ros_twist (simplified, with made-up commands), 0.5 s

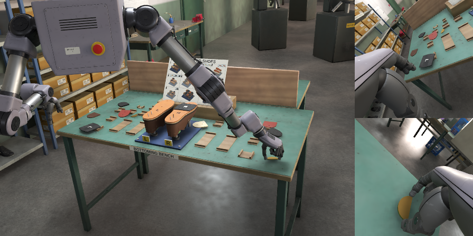R 76 -741 11, 0 -1 -100, -32 -95 1, 30, tips 14 15 125, 23 76 126, 5 44 70, -11 40 62, -27 38 56. L 306 289 220, 16 0 -99, -97 18 -16, 96, tips 15 10 124, 25 -100 126, 5 -104 126, -11 -40 66, -27 -37 59. Base. Camera -1262 -279 837, 92 -2 -40, -5 -100 -7

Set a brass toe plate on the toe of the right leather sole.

right_twist: {linear: {x: 0.000, y: 0.000, z: 0.054}, angular: {x: 0.00, y: 0.00, z: 0.00}}
right_gripper: {position: 0.023}
right_thumb: {thumb_x: 0.000, thumb_y: 0.000, thumb_z: 0.000}
right_index: {index_x: 0.000, index_y: 0.000, index_z: 0.000}
right_middle: {middle_x: 0.000, middle_y: 0.000, middle_z: -0.002}
right_ring: {ring_x: 0.000, ring_y: 0.002, ring_z: -0.002}
right_little: {little_x: 0.000, little_y: 0.000, little_z: 0.000}
left_twist: {linear: {x: 0.000, y: 0.000, z: 0.000}, angular: {x: 0.00, y: 0.00, z: 0.00}}
left_gripper: {position: 0.096}
left_thumb: {thumb_x: 0.000, thumb_y: 0.000, thumb_z: 0.000}
left_index: {index_x: 0.000, index_y: 0.000, index_z: 0.000}
left_middle: {middle_x: 0.000, middle_y: 0.000, middle_z: 0.000}
left_ring: {ring_x: 0.000, ring_y: 0.000, ring_z: 0.000}
left_little: {little_x: 0.000, little_y: 0.000, little_z: 0.000}
cmd_vel: {linear: {x: 0.000, y: 0.000}, angular: {z: 0.000}}
